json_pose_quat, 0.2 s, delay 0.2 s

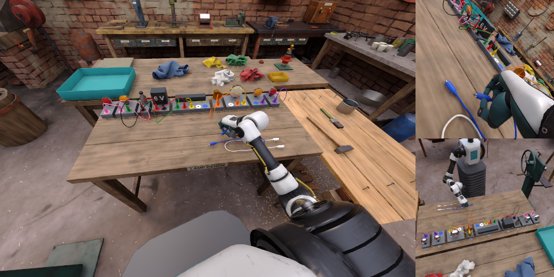R 505 -320 846, 18 3 -98, 94 29 18, 2, tips 18 34 106, 18 57 108, 6 45 62, -10 43 56, -22 42 51. Base. Camera 90 -28 1391, 58 -27 -77, -39 -92 3
{"arm": {"position": [0.505, -0.320, 0.846], "rotation": [0.063, 0.594, 0.800, 0.066], "gripper": 0.002, "thumb": [0.018, 0.034, 0.106], "index": [0.018, 0.057, 0.108], "middle": [0.006, 0.045, 0.062], "ring": [-0.010, 0.043, 0.056], "little": [-0.022, 0.042, 0.051]}, "base": [0.000, 0.000, 0.000]}

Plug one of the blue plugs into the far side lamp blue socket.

{"arm": {"position": [0.511, -0.324, 0.840], "rotation": [0.057, 0.594, 0.800, 0.067], "gripper": 0.000, "thumb": [0.018, 0.038, 0.104], "index": [0.019, 0.051, 0.105]}, "base": [0.058, -0.052, -0.005]}
